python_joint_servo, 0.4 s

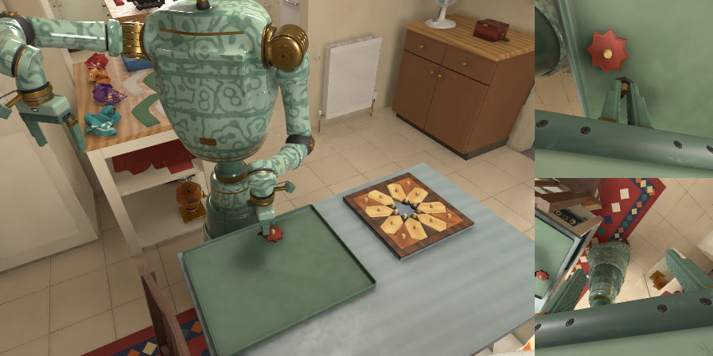R joints 117 50 -106 105 -109 108 -161, 424 -249 1200, 1 0 -100, 0 -100 0, 110. L joints -1 8 -8 116 65 -144 5, 306 230 877, 0 0 -100, 90 44 0, 11. Torso joints 437. Base. Camera 998 463 1670, -74 -23 -63, -26 96 -5
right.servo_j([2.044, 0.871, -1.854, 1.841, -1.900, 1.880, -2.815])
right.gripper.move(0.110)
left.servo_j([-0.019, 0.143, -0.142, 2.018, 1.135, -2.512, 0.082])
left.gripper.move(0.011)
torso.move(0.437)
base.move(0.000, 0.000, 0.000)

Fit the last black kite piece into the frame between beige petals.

right.servo_j([2.044, 0.871, -1.854, 1.842, -1.901, 1.880, -2.814])
left.servo_j([-0.190, 0.412, 0.036, 2.089, 1.264, -2.311, -0.395])
left.gripper.move(0.000)
